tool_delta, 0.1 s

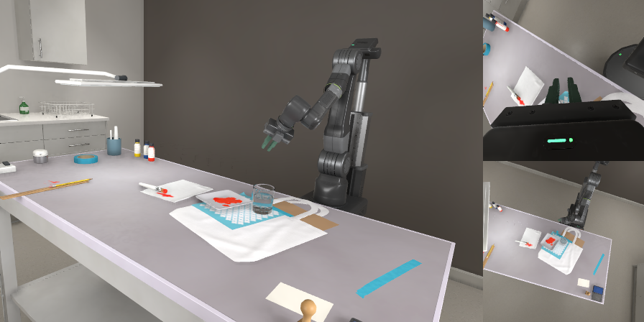R 121 244 1306, -38 76 52, 92 39 9, 16. Camera 450, 2 23 97, 100 -7 0

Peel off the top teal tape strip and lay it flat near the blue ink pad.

R509504504489502515500
